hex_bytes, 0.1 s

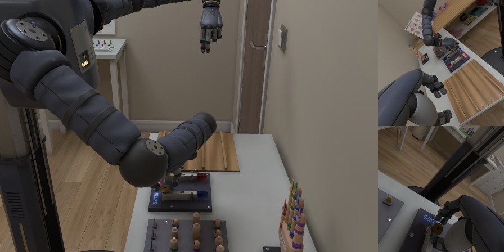R -67 648 902, 0 100 1, -99 0 13, 27, tips 15 26 124, 24 68 125, 7 68 125, -10 40 66, -22 39 59. L 62 364 1351, 0 100 0, 6 0 100, 30, tips 15 -24 124, 24 -69 125, 7 -69 125, -10 -40 66, -21 -39 60. Camera 699, 0 45 89, 100 0 0

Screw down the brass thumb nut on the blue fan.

7FE7FF8097FA7F7565B8A800800800800800800800800800800800800800800800800800800800800800B10800800800800800800800800800800800800800800800
